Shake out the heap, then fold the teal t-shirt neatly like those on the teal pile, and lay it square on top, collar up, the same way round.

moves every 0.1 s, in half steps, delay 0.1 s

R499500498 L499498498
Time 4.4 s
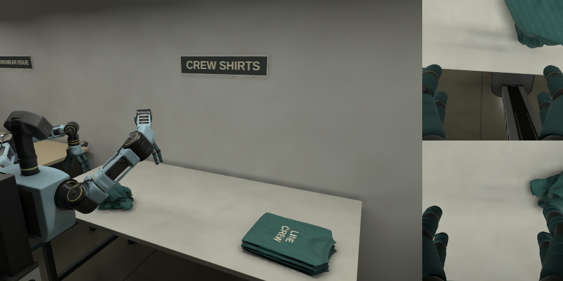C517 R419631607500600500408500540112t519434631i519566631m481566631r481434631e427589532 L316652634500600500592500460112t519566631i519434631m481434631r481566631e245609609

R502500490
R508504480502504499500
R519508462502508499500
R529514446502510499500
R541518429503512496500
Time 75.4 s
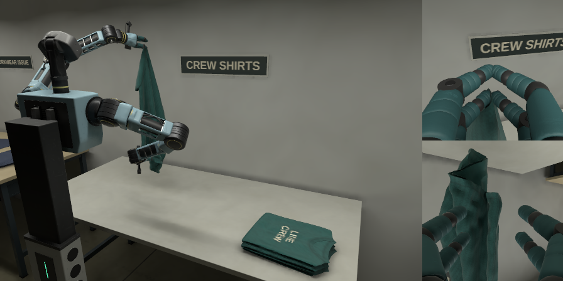C517 R402640644490535593401500489057t519463631i519537631m481537631r481463631e462585553 L409492690561521576578500437000t519504631i519496633m481493633r481505632e305512643

R482502537497504499500t500503500i500497500m500497500r500503500
R479504548496506500500t500508499i500489499m500489499r500511499e484510559
R480504554496506500500t500501500i500499500m500499500r500501500e481502571
R481506558493506499500t500504499i500493499m500493499r500507499e480494578
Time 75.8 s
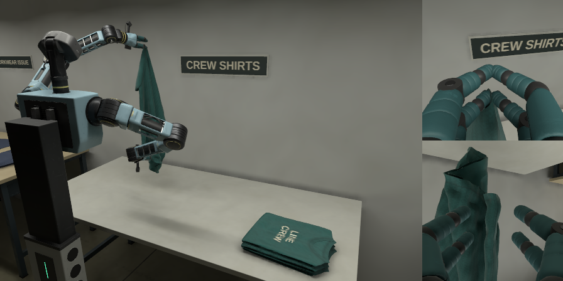C517 R399641651493536593400500492045t519469631i519530631m481530631r481470631e460588559 L409492690561521576578500437000t519504631i519496633m481493633r481505632e305512643

R482506560493506499500t500499500i500502500m500502500r500498500e478488579
R485506561493506499500e477484577
R489504561t500499501e476480574
R493506559e475478568
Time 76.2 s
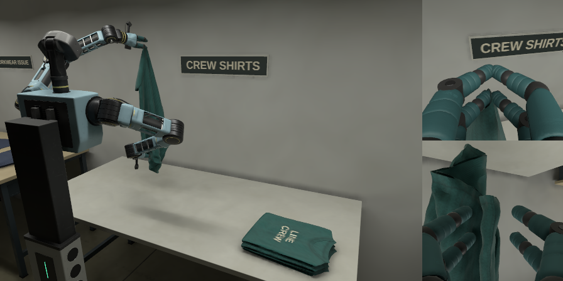C517 R397642662496540592400500496045t519469631i519530631m481530631r481470631e456586573 L408492690561521576578500437000t519504631i519496633m481493633r481505632e305512644

R496504560e474478561
R497504555e475484550
R499504549
R500504538
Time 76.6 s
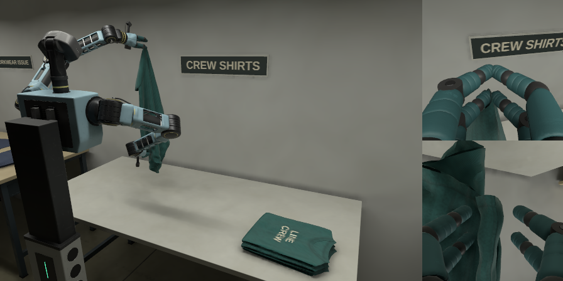C517 R396643672496540592400500496046t519469631i519531631m481531631r481469631e452583583 L408492690561521576578500437000t519504631i519496633m481493633r481505632e305512643

R500502527
R500500513
R498498505
hold
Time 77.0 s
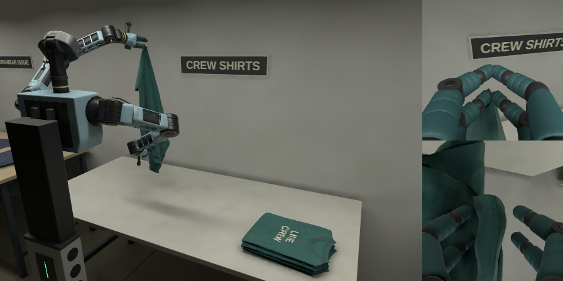C517 R396644678496540591400500496046t519469631i519531631m481531631r481469631e450582586 L408492690561521576578500437000t519504631i519496633m481493633r481505632e305512644

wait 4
R501500497
hold
hold
hold
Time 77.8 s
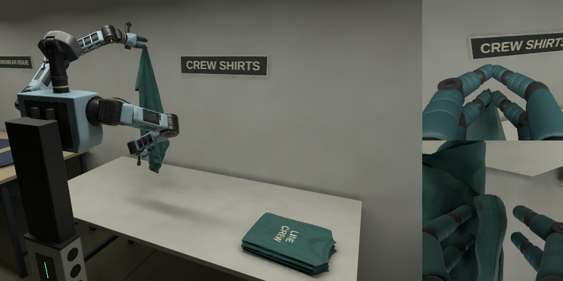C517 R396644678496541591400500496046t519469631i519531631m481531631r481469631e450582587 L408492690561521576578500437000t519504631i519496633m481493633r481505632e305512644

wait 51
Rt500505500i500496501m500496501r500504501
hold
Rt500506499i500495500m500495500r500505500
Rt500506500i500495500m500495500r500505500
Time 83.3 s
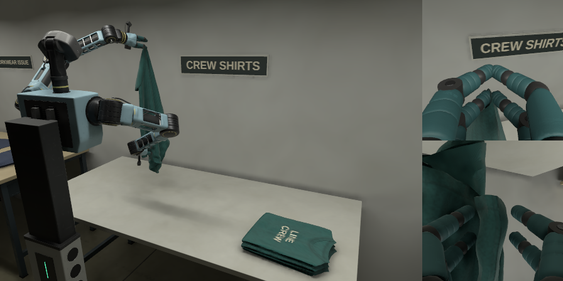C517 R397644678496541591400500496039t519473631i519528631m481528631r481472631e450582586 L408492690561521576578500437000t519504631i519496633m481493633r481505632e305512644

Rt500505500i500494500m500494500r500506500
Rt500505500i500495500m500495500r500505500
Rt500505500i500495500m500495500r500505500
Rt500505500i500495500m500495500r500505500
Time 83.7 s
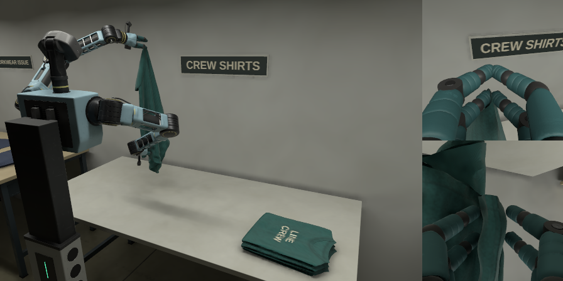C517 R397644678496541591400500496027t519479631i519522631m481522631r481478631e450582586 L408492690561521576578500437000t519504631i519496633m481493633r481505632e305512644

Rt500505500i500495500m500495500r500505500
Rt500505500i500495500m500495500r500505500
Rt500505500i500495500m500495500r500505500
Rt500505500i500495500m500495500r500505500
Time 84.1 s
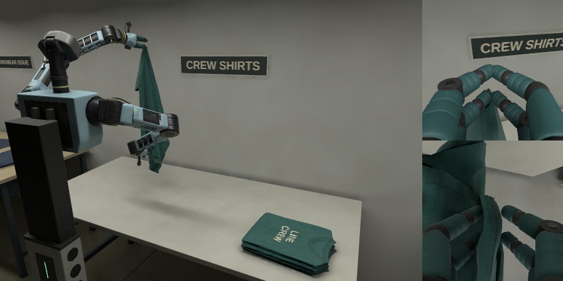C517 R397644678496541591400500496015t519485631i519517631m481517631r481483631e450582586 L408492690561521576578500437000t519504631i519496633m481493633r481505632e305512644

Rt500505500i500495500m500495500r500505500
Rt500505500i500495500m500495500r500505500
Rt500505500i500495500m500495500r500505500
Rt500505500i500495500m500495500r500505500
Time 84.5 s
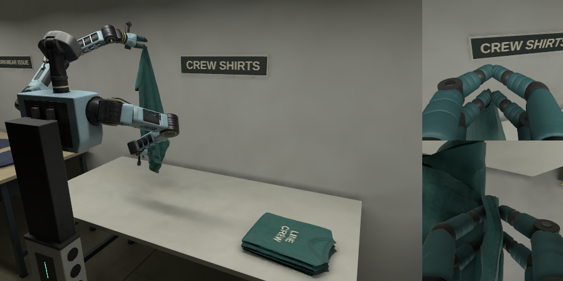C517 R397644678496541591400500496004t519491631i519511631m481511631r481489631e450582586 L408492690561521576578500437000t519504631i519496633m481493633r481505632e305512644

Rt500505500i500495500m500495500r500505500
Rt500506500i500494500m500495500r500505500
Rt500507499i500493499m500494499r500506499
Rt500502499i500497499m500493499r500507499
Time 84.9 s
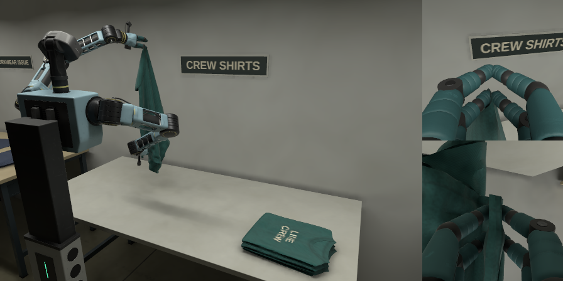C517 R397644678496541591400500496000t519494632i519510633m481509632r481492632e450582586 L408492690561521576578500437000t519504631i519496633m481493633r481505632e305512644

Rm500494499r500508499
Rt500513493i500479490m500482491r500517491
Rt500523487i500466479m500469479r500531479
Rt500530480i500457467m500459467r500539467
Ri500458468m500460468r500539468
R496498497
Rm500461469r500539469
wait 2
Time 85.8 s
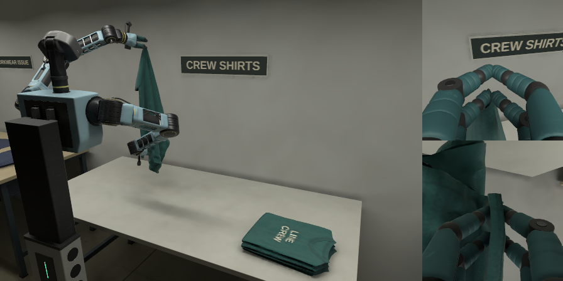C517 R396644678496541591400500496000t518496632i519510633m481508632r481493632e450582587 L408492690561521576578500437000t519504631i519496633m481493633r481505632e305512644

hold
hold
hold
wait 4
Rt500528481
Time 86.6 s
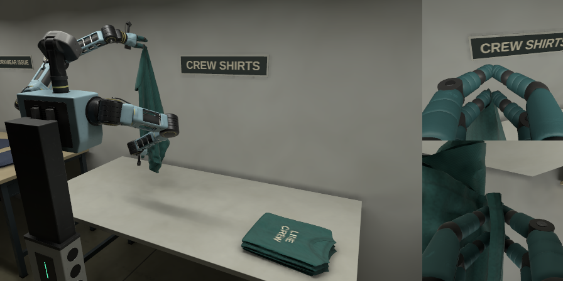C517 R396644677496540591400500496000t518496631i519510633m481508632r481493632e450583587 L408492690561521576578500437000t519504631i519496633m481493633r481505632e305512644

hold
hold
hold
hold
hold
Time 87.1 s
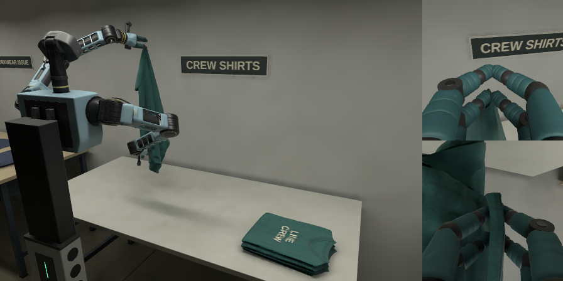C517 R396644678496541591400500496000t518496631i519510633m481508632r481493632e450582587 L408492690561521576578500437000t519504631i519496633m481493633r481505632e305512644

hold
hold
hold
hold
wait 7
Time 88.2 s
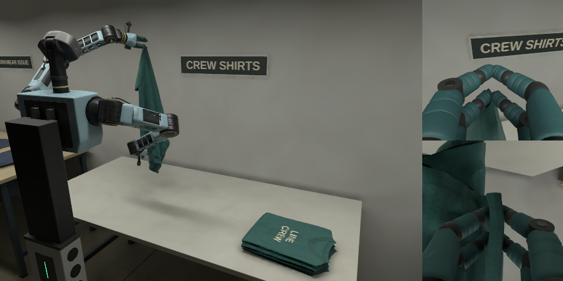C517 R396644678496540591400500496000t518496631i519510633m481508632r481493632e450583587 L408492690561521576578500437000t519504631i519496633m481493633r481505632e305512644

hold
hold
hold
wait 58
R500490504502498499500 L488500499499498498500
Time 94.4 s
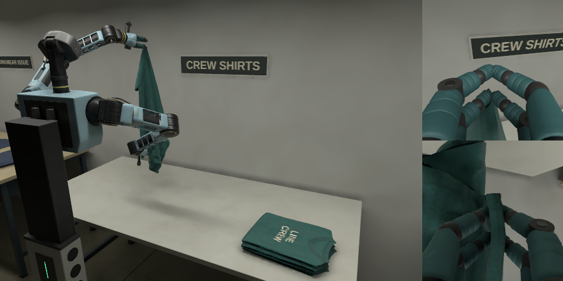C517 R396644678496541591400500496000t518496631i519510633m481508632r481493632e450582586 L408492690561521576578500437000t519504631i519496633m481493633r481505632e305512644

R501478511505494497500 L478502504496498497500
R502462519510490497500e505478506 L464504508493494495500
R501450526513486496500e508460512 L451504515490494494500
R504438531515480495500 L440506518489490490500
